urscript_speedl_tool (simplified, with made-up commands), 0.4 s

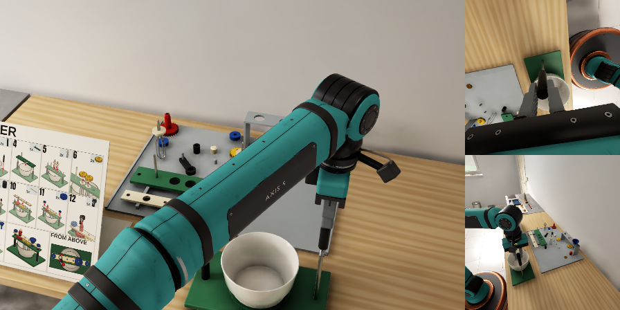R 165 701 709, 0 100 0, -24 0 -97, 17. Base. Camera 1801, 0 62 78, 100 0 0

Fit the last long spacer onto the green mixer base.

speedl(in_tool([0.000, 0.004, 0.020, 0.00, 0.00, 0.00]), a=5)
rq_move(224)
set_base([0.000, 0.000, 0.000])
